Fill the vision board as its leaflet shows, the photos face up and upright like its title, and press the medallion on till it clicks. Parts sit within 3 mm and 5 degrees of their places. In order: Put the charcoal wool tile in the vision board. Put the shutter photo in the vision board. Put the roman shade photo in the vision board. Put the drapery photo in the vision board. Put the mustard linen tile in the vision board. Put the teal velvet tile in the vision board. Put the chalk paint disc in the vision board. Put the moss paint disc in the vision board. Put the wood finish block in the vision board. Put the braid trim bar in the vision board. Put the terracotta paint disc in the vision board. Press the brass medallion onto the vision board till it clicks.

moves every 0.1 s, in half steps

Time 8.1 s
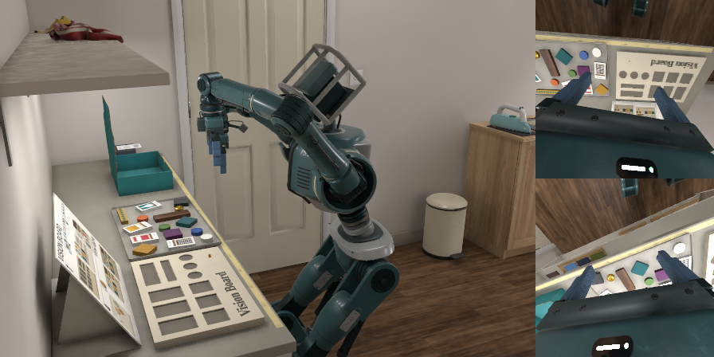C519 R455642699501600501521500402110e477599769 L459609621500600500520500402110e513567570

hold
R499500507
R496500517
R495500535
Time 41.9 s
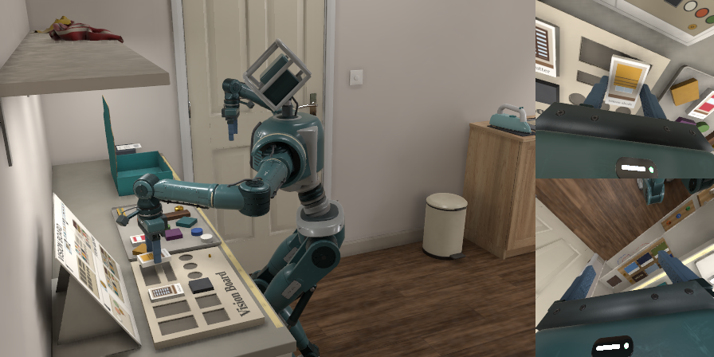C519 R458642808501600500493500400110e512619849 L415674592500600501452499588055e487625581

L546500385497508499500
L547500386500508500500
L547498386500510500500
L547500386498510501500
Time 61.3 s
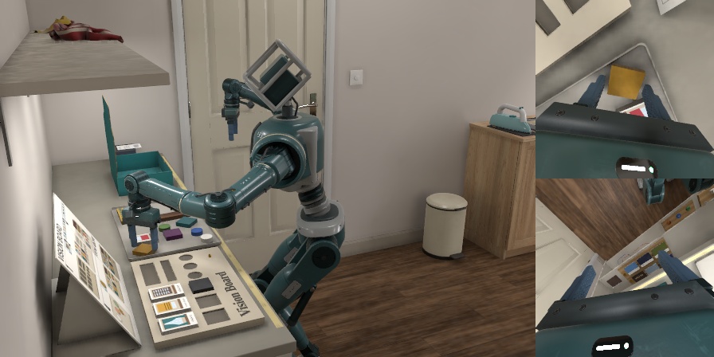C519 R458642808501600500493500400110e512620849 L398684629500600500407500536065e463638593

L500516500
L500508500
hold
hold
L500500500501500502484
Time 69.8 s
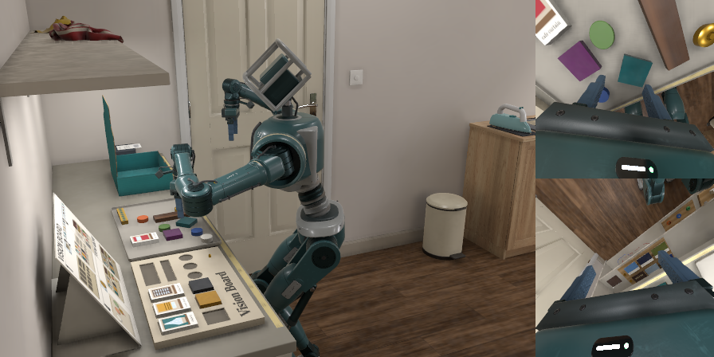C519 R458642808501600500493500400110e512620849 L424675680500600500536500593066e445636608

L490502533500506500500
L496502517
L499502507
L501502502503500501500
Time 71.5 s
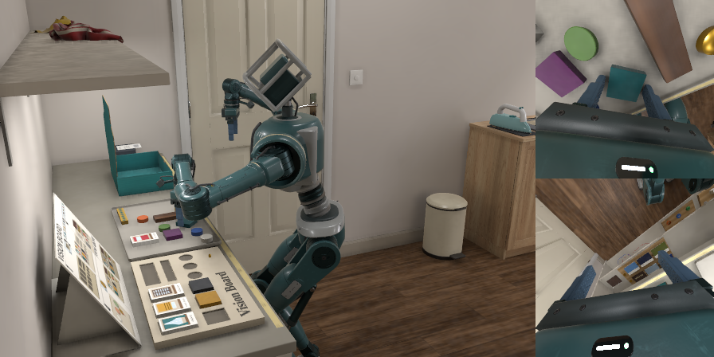C519 R458642808501600500493500400110e512620849 L423686683500600500538500592066e443640612

hold
hold
hold
hold
hold
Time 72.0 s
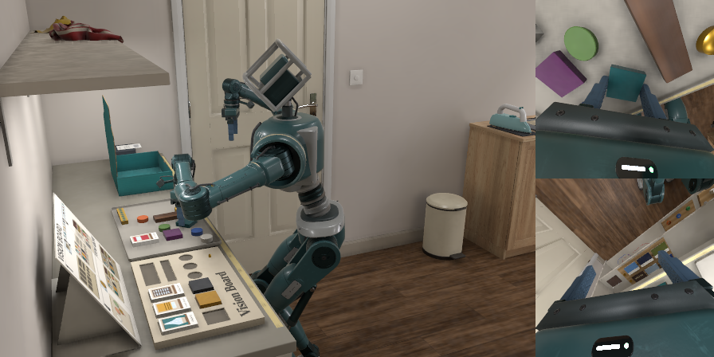C519 R458642808501600500493500400110e512620849 L423686683500600500538500592055e443640612

L500488500500500500490
L499474498
L501462493
L506456482500498500500
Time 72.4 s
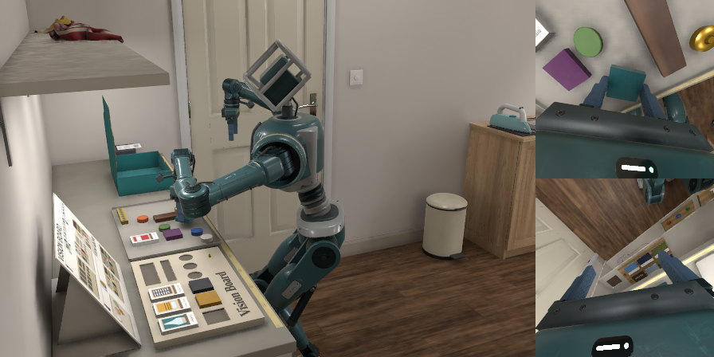C519 R458642808501600500493500400110e512620849 L423679682500600500538500592055e443638611

L511458459500494500500
L519470431499490498500
L525484407499486498500
L531494389500484500500
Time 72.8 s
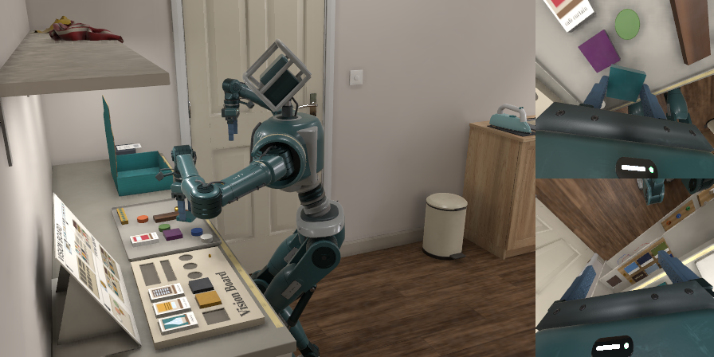C519 R458642808501600500493500400110e512620849 L427674666500600500530500595055e453634600

L533500379500482500500
L533500377499482498500
L533500379499482498500
L533500379500482500500
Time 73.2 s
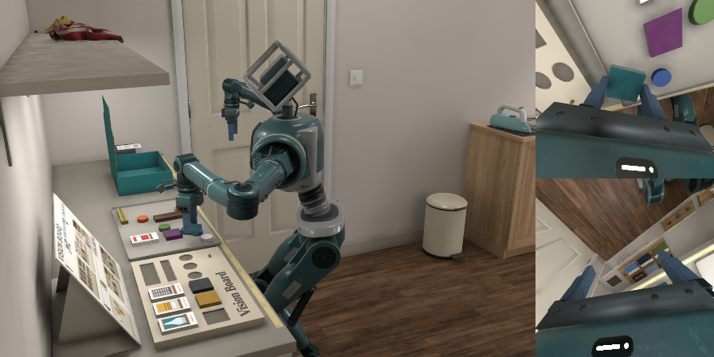C519 R458642808501600500493500400110e512620849 L434674639500600500517500599055e480628584

L534500377498482501500
L533498377498482501500
L533498377499482498500
L534500377499482498500e600468505
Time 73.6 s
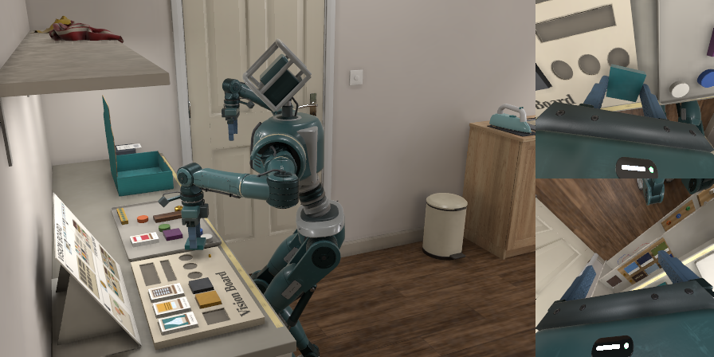C519 R458642808501600500493500400110e512620849 L442674612501600500503500600055e506619580

L534500377498482501500e587478511
L533498379498484501500e573482512
L533500379500484500500e551484513
L533502379499482498500e540486511
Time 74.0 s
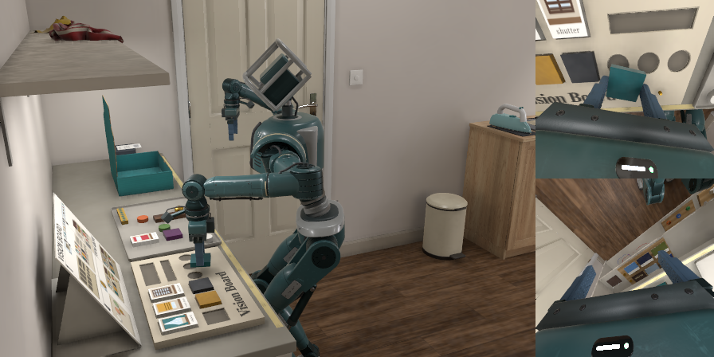C519 R458642808501600500493500400110e512620849 L449674586500600501491499600055e522615582

L534500377497482499500e530492509
L533498377498482501500e518498506
L533500379498482501500e508498503
L533500379497482499500e497502499
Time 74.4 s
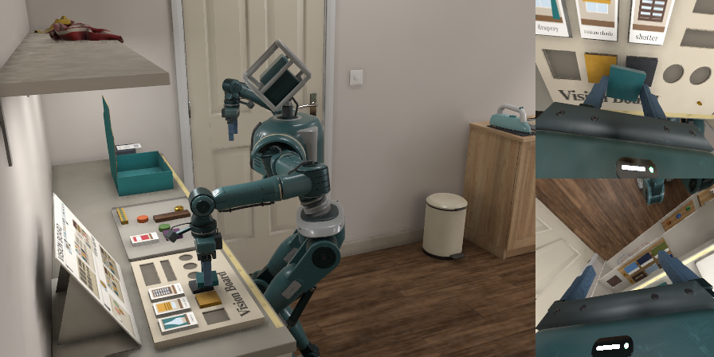C519 R458642808501600500493500400110e512620849 L456674559500600501477499597055e527614583

L530500387497484499500e488502497
L526500398498486501500e480506493
L520502415498488501500
L516504435497490499500
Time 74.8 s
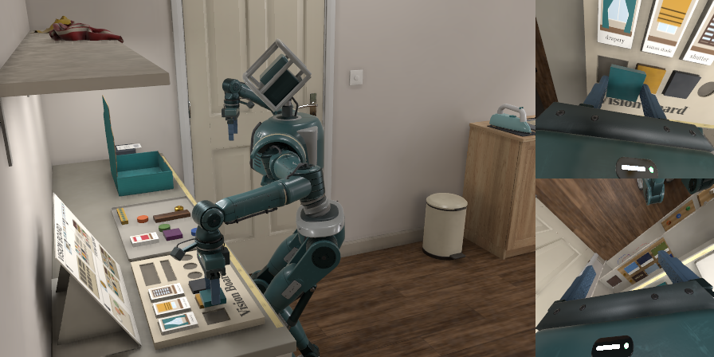C519 R458642808501600500493500400110e512620849 L462674538500600501467499594055e523615582

L510506457499494498500
L507508475499496498500
L502508490
L498508496
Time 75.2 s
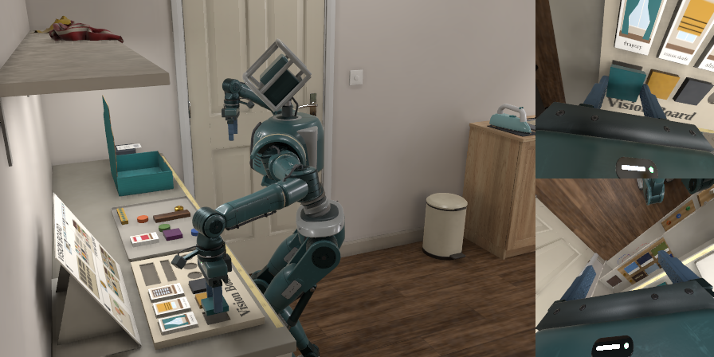C519 R458642808501600500493500400110e512620849 L463676534501600500465500594055e520615582

L497508499
L500508500
hold
L501502502
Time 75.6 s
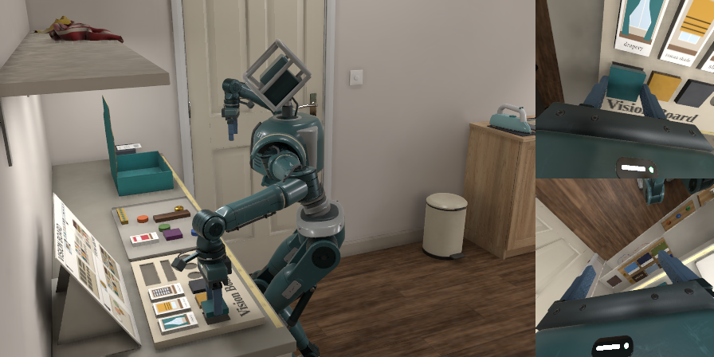C519 R458642808501600500493500400110e512620849 L463677534501600500465500594055e520616581

hold
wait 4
L502504499
L504510498501498502500
L502512499
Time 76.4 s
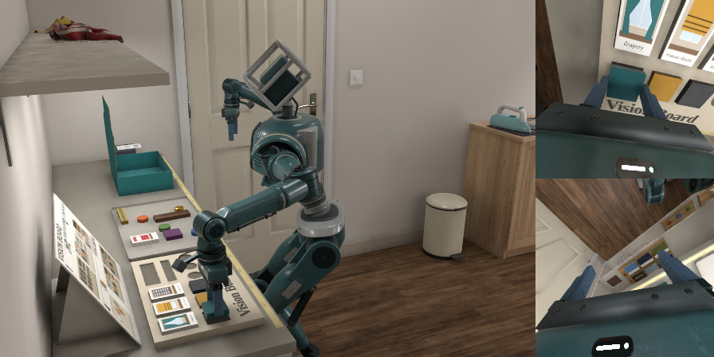C519 R458642808501600500493500400110e512620849 L463678533500600500464500593055e520616581

L500512500
L500512500
L500510500
L500510500
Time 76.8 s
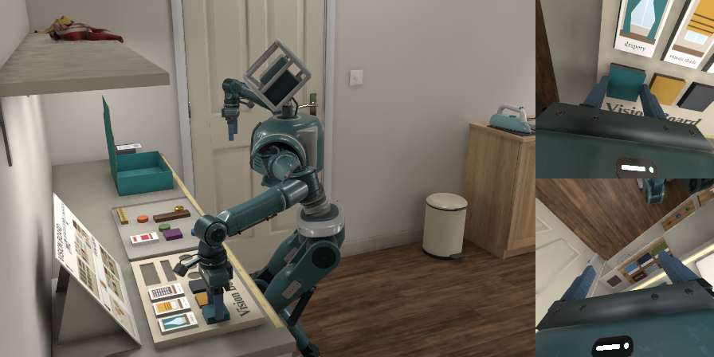C519 R458642808501600500493500400110e512620849 L463681533500600500464500593055e520616581

L500508500
L500508500
L500508500
hold
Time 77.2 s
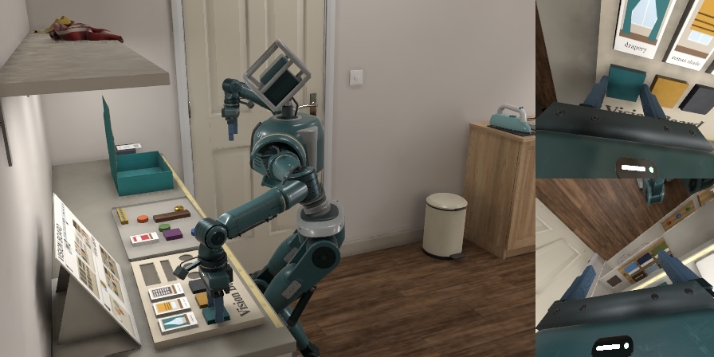C519 R458642808501600500493500400110e512620849 L463683533500600500464500593055e520616581

L500502500
hold
hold
L500500500500500500510
L500500500500500500507
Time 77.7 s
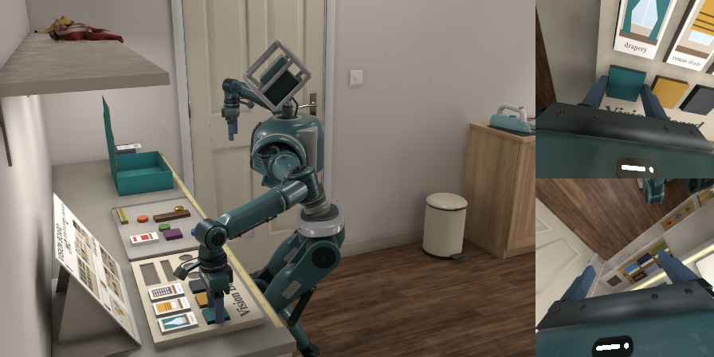C519 R458642808501600500493500400110e512620849 L463683533500600501464499593063e520616581

hold
hold
L500496500
L500488500
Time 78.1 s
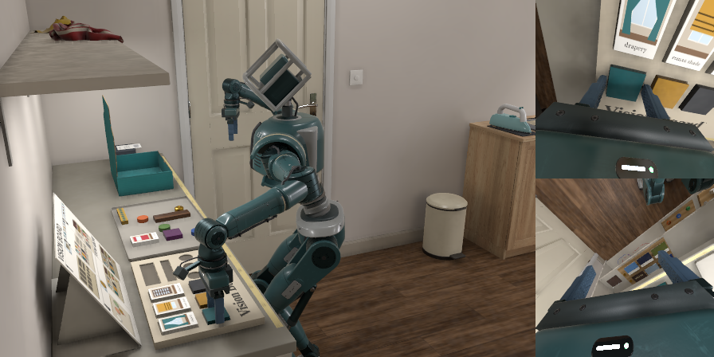C519 R458642808501600500493500400110e512620849 L463682533500600500464499593062e520616581

L500476504
L498468512
L497468528499502498488e517498504
L493474551499504498500
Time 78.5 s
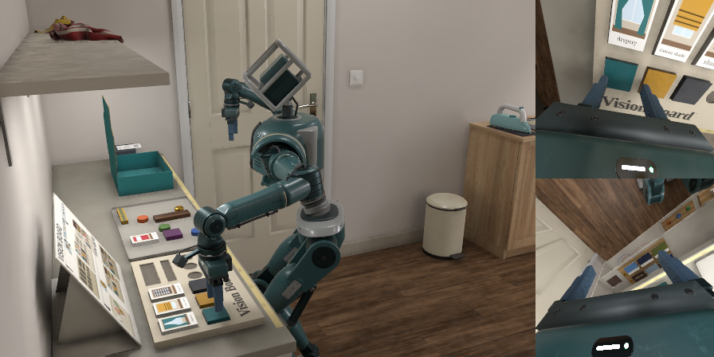C519 R458642808501600500493500400110e512620849 L462676538500600500465500594053e522615582

L489484576500506500500
L487492597500508500500
L486498610500508500500
L486502615503508501500e526494511
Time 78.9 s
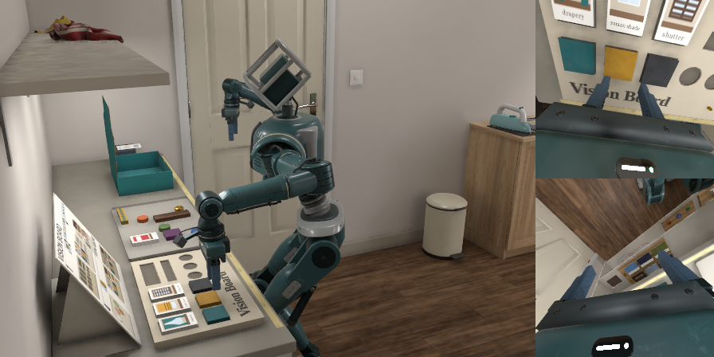C519 R458642808501600500493500400110e512619849 L460674559501600499470501595050e530612585

L484502616503508501500e516500506
L484502616502508499500e505502502
L485500613502508499500
L486502604503508501500
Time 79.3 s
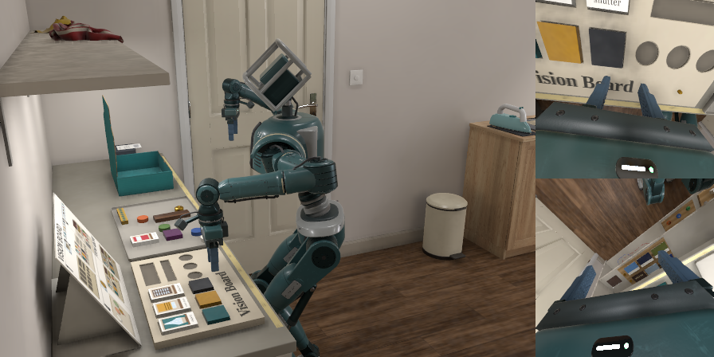C519 R458642808501600500493500400110e512620849 L457674584500600499476501597050e532612586

L486502591503508501500
L490502574502506499500
L494500553
L494500533500502500500e491508495
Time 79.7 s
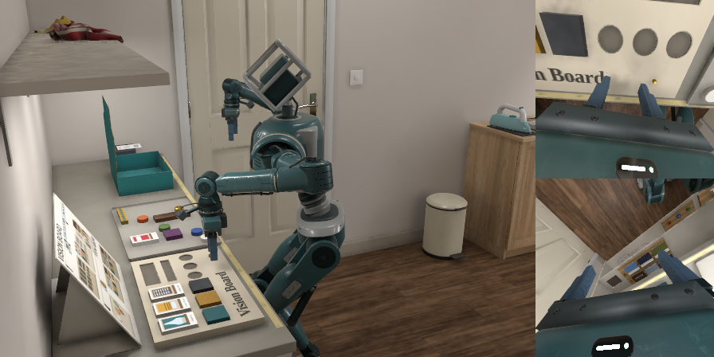C519 R458642808501600500493500400110e512620849 L456675598501600499480501598050e529612584

L497500519e492510497
hold
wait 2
B500499500
B501495500
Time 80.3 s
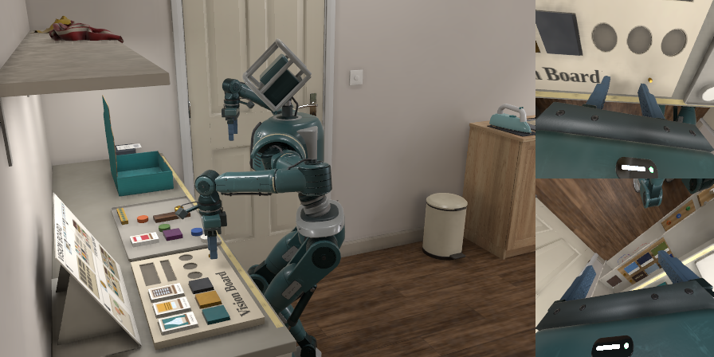C519 R458642808501600500493500400110e512620849 L455675599501600499480501598050e528613584

B503489500
B506484501
B507479501
B508474501
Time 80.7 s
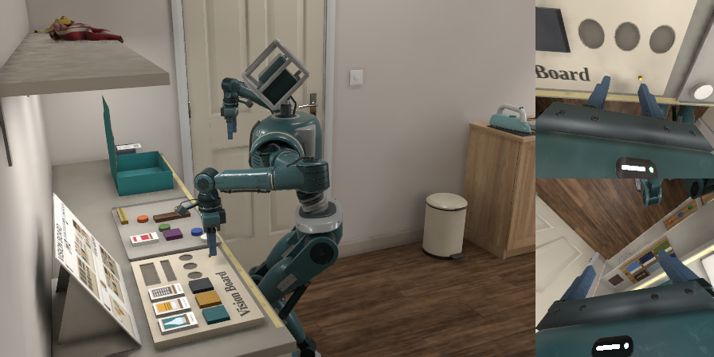C519 R456642815501600500493500400110e510620855 L454675606501600499480501598050e527613591

B509470501
B510467501
B511466501
B512465501
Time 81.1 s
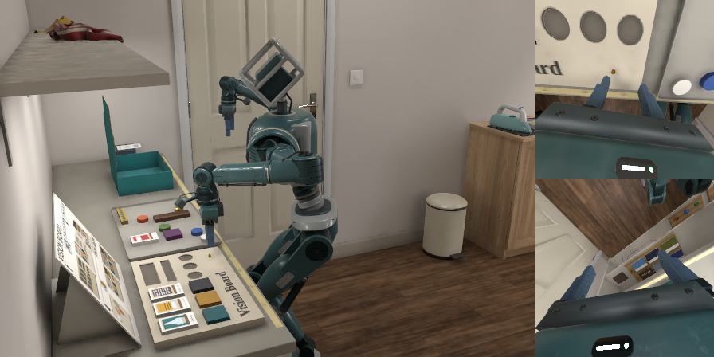C519 R453642829501600500493500400110e507620870 L451675620500600499480501598050e524613605

B511464501
B511465501
B510467501
B510469501
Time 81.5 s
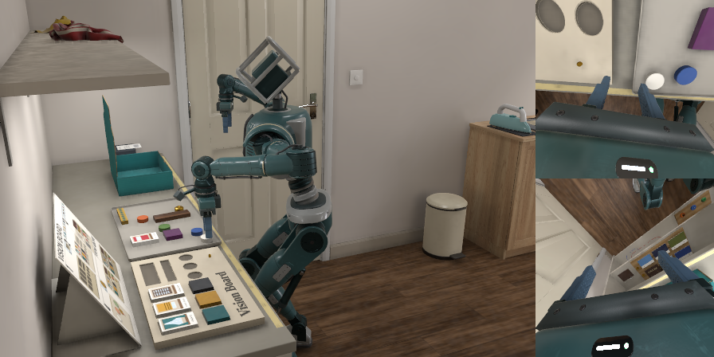C519 R449642844501600500493500400110e502620885 L448675635500600499479501598050e521613621

B509472501
L500500500 B508476501
B506482501
B504487500
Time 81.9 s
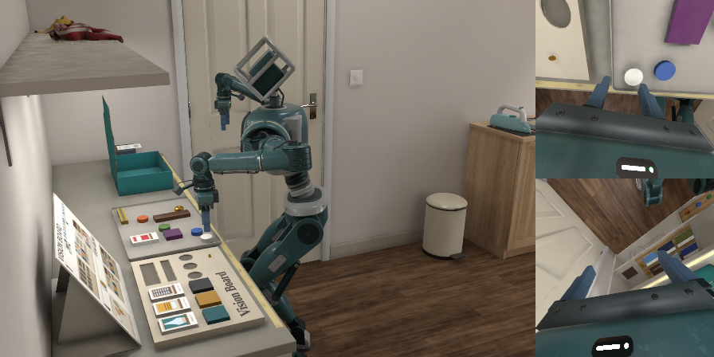C519 R446642855501600500494500400110e499620896 L445675646500600499479501598050e518613632

B502492500
hold
hold
hold
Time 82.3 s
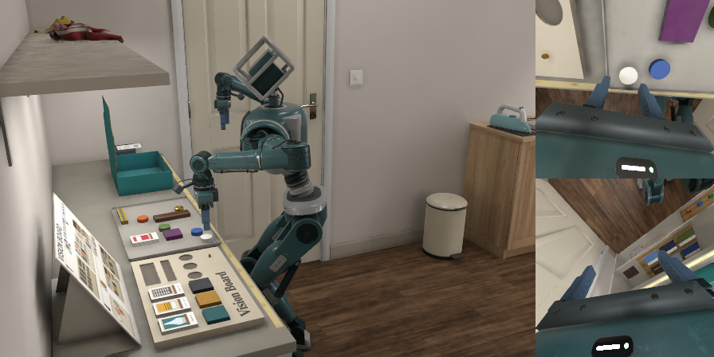C519 R446642857501600500494500400110e499620898 L445675648500600499479501598050e518613634

hold
hold
L498516505
L496534510503502501500
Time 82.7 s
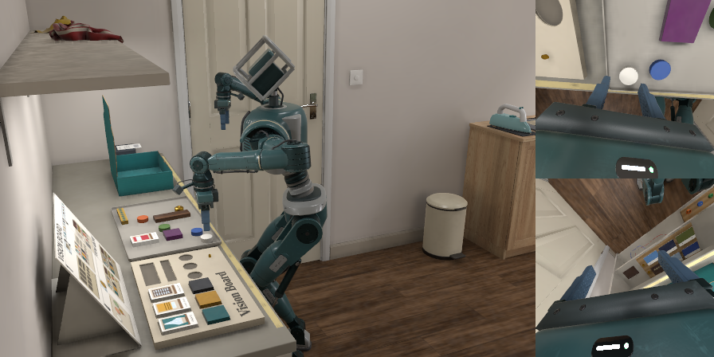C519 R446642857501600500494500400110e499620898 L445676648500600499479501598050e518613633

L498542510
L500542504
L501532502
L500520500
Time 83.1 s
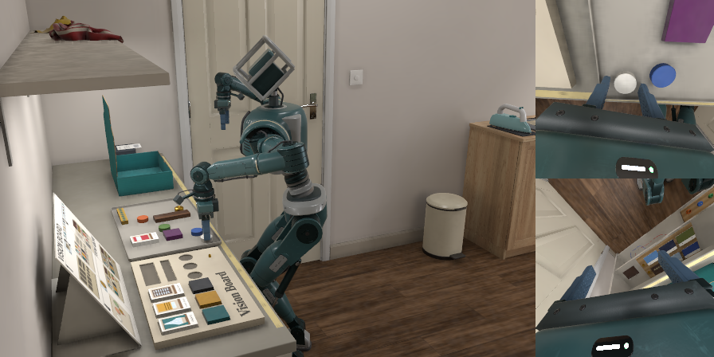C519 R446642857501600500494500400110e499620898 L444684650500600500480500598050e516613633

L500510500
hold
hold
L500498500500500500482
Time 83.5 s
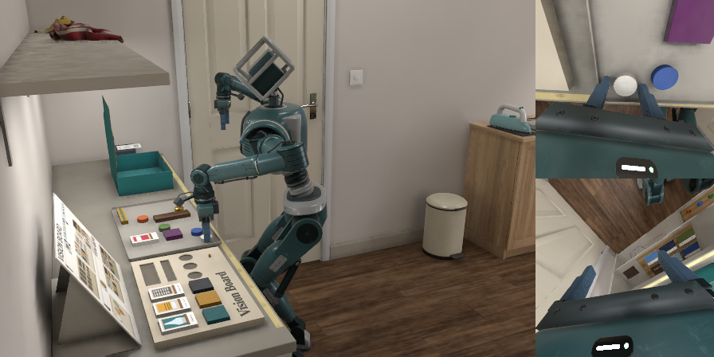C519 R446642857501600500494500400110e499620898 L444686650500600500480500598050e515613633

hold
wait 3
L500500500500500500492
hold
hold
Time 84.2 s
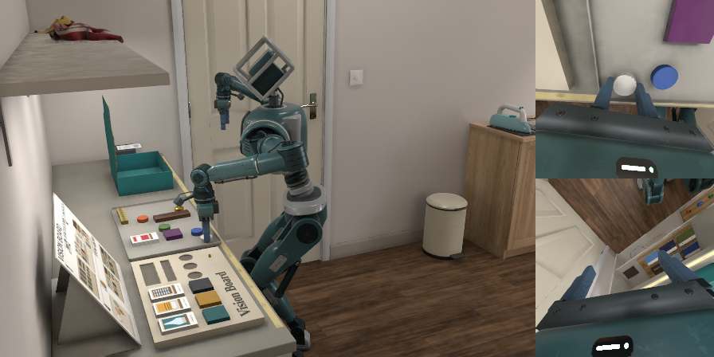C519 R446642857501600500494500400110e499620898 L444685650500600500480500598037e515613633

L500488500
L499476498
L499462494
L500454485500502500500
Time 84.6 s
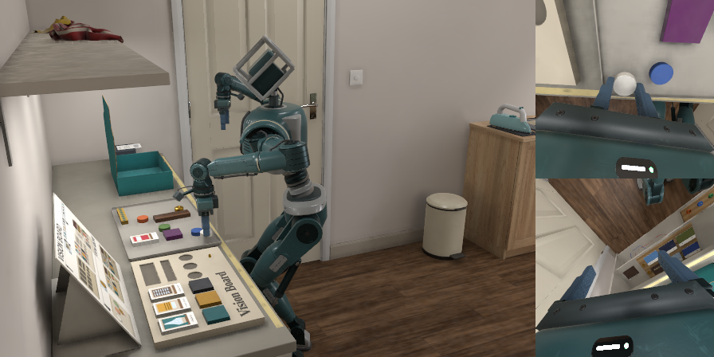C519 R446642857501600500494500400110e499620898 L444679649500600500480500598037e517612633

L499460461500506500500e512504503
L499470435500510500500e512504503
L500484413500514500500e508500503
L501494395497516499500e500502500
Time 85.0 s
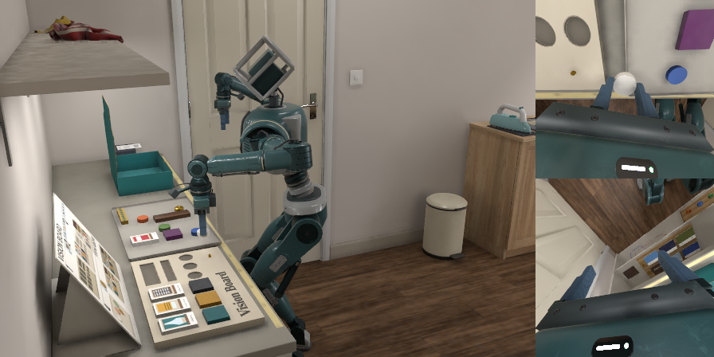C519 R446642857501600500494500400110e499620898 L444674633500600501489499599037e519612634

L502500386497518499500e490506496
L500502387498518501500e484506494
L500500387498518501500e479508492
L500500387498518501500
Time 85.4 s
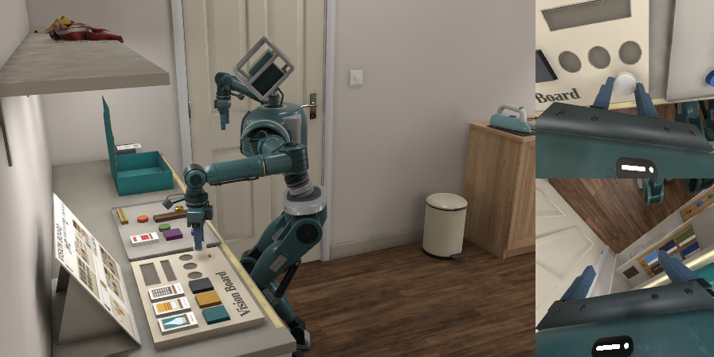C519 R446642857501600500494500400110e499620898 L444674609500600500502500600037e516614633

L500500393497518499500
L500502404497516499500
L499502422498514501500
L499504437498510501500
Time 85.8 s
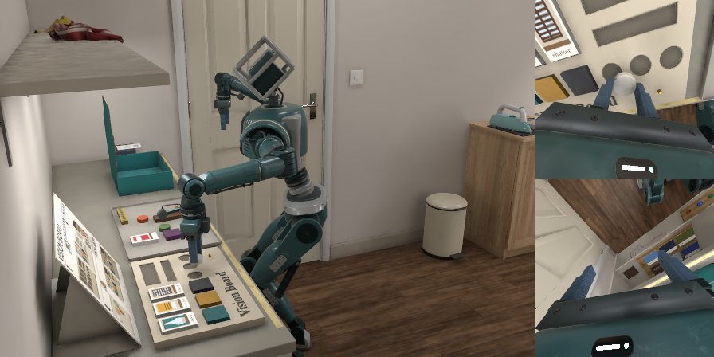C519 R446642857501600500494500400110e499620898 L444674590500600500513500599037e508616630

L499508457497506499500
L498508475497504499500
L500508489
L499508498
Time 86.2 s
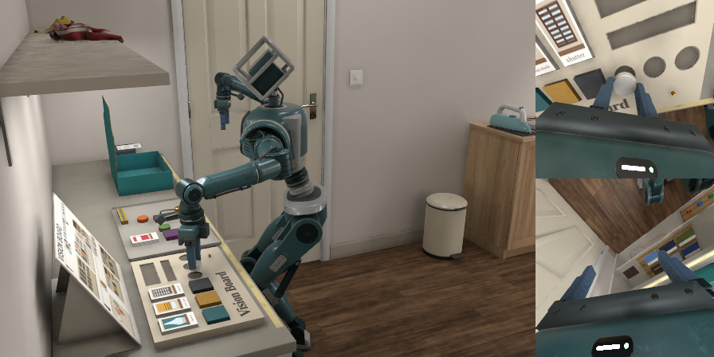C519 R446642857501600500494500400110e499620898 L444676585500600499516501599037e504617630

L500508500
L500508500
hold
L498502501
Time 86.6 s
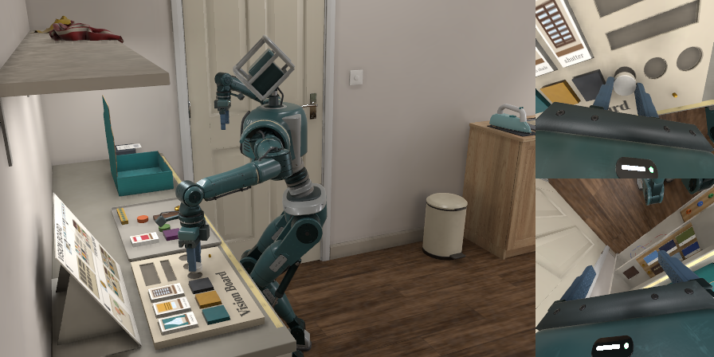C519 R446642857501600500494500400110e499620898 L444677585500600499516501599037e504617630

L498502501
hold
hold
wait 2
L500504500
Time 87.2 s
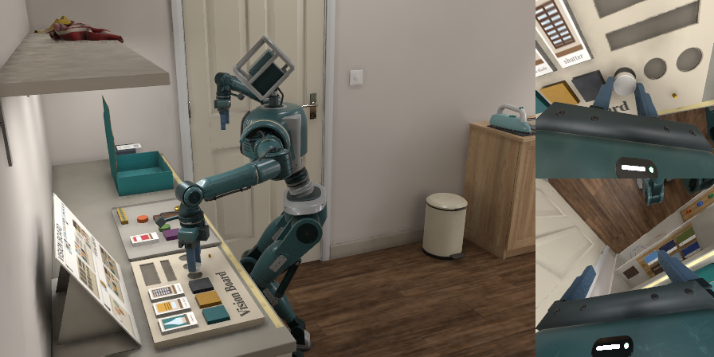C519 R446642857501600500494500400110e499620898 L443677585500600499516501599037e504617630

L498508501
L498512501
L500512500
L500510500
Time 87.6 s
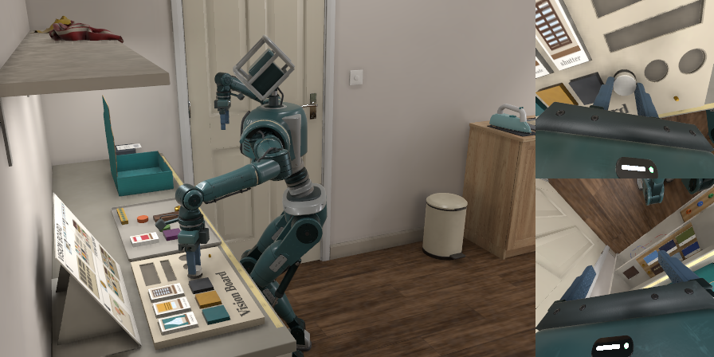C519 R446642857501600500494500400110e499620898 L443680585500600499516501599037e504617630

L500510500
L500510500
L500510500
L499508498
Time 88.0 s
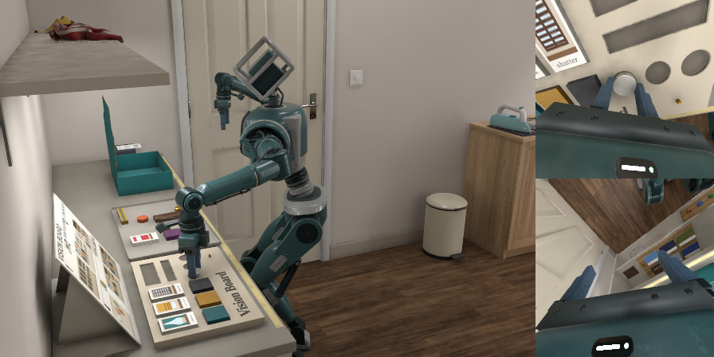C519 R446642857501600500494500400110e499620898 L443682585500600499516501599037e503617630

L499508498
hold
hold
hold
L501502502500500500510
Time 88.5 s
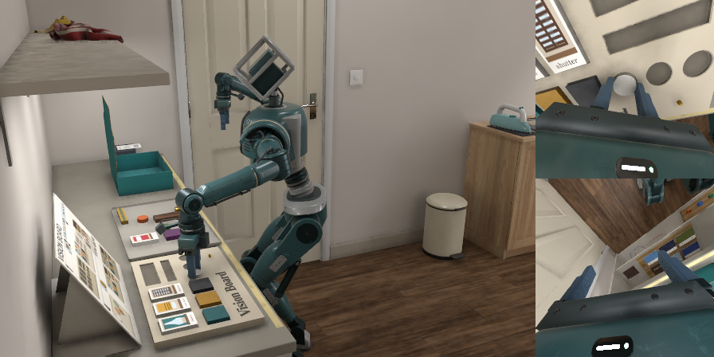C519 R446642857501600500494500400110e499620898 L443683585500600499516501599037e503617629

L501502502500500500508
hold
hold
L499494498
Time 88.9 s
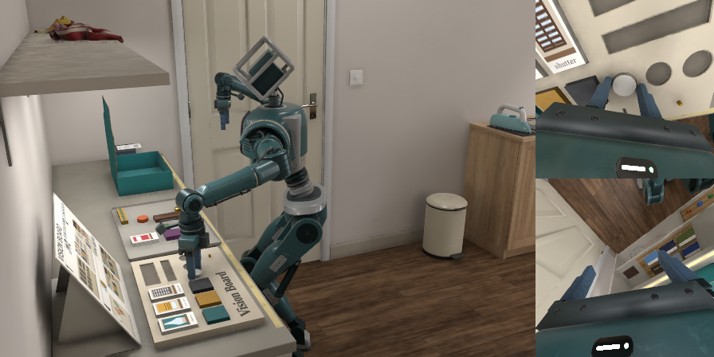C519 R446642857501600500494500400110e499620898 L443683585500600499516501599045e503617630

L499488498
L499480503e504504500
L496472510e507502501
L488470527500502500505e510498502
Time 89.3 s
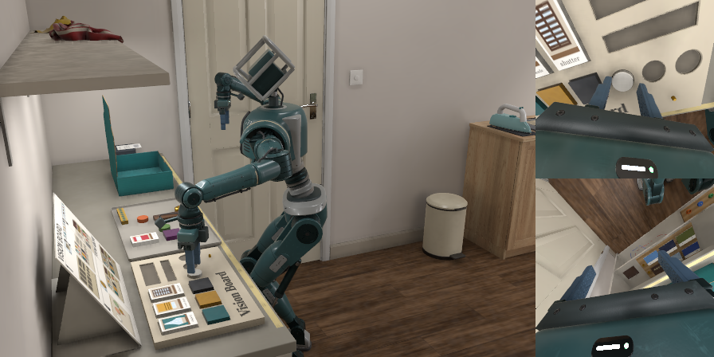C519 R446642857501600500494500400110e499620898 L443678586500600499516501599046e504618630

L477476549502504499500e510498502
L468484572502504499500
L459494593500504500500
L453500605500506500500
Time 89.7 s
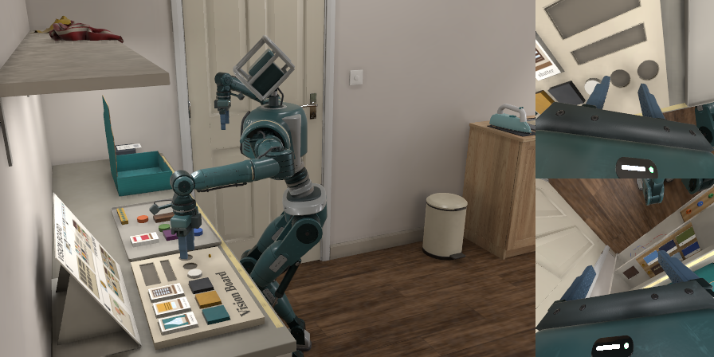C519 R446642857501600500494500400110e499620898 L435675604500600499519501598050e506617630

L451500610503506501500
L449500611503506501500
L449500611502506499500
L449502611502506499500
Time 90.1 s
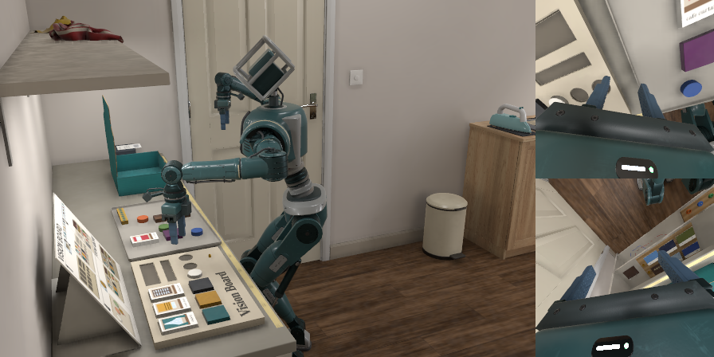C519 R446642857501600500494500400110e499620898 L425675628500600499524501597050e501618629

L451502610502506499500
L451500610503506501500
L451500610501506502500
L453504605500506500500
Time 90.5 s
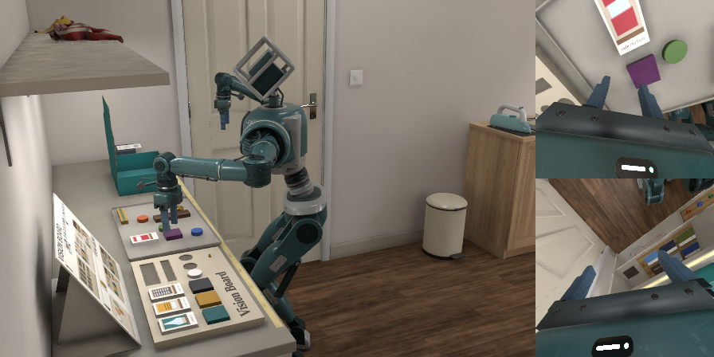C519 R446642857501600500494500400110e499620898 L414675652500600500528501596050e488622629

L457506599502506499500
L462504584
L470504567500504500500e444516511
L477504549e458504509
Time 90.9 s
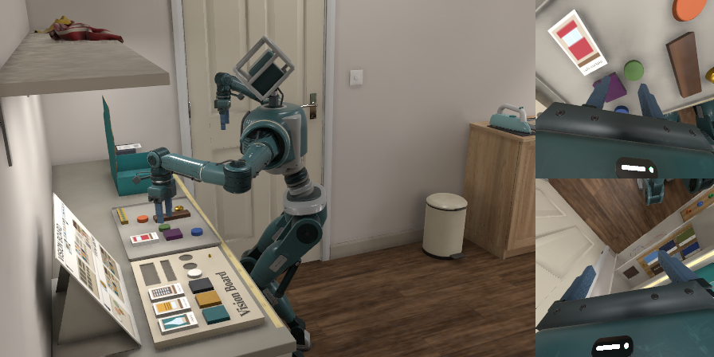C519 R445642857501600500494500400110e499620898 L407676668500600500531500595050e473627631

L486504532e476502506
L493502518e490502502
Le496504502
hold
